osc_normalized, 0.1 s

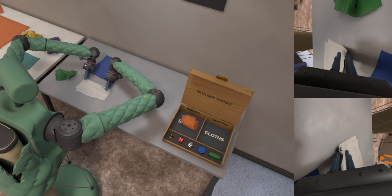R 676 -72 825, -61 6 -79, -78 9 62, 15. L 698 131 825, -61 6 -79, 78 -8 -62, 15. Base. Camera -353 -814 2258, 58 23 -78, 42 -91 4

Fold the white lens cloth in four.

[0.000, 0.000, 0.000, 0.000, 0.000, 0.000, 0.73, 0.000, 0.000, 0.000, 0.000, 0.000, 0.000, 0.73, 0.000, 0.000, 0.000]
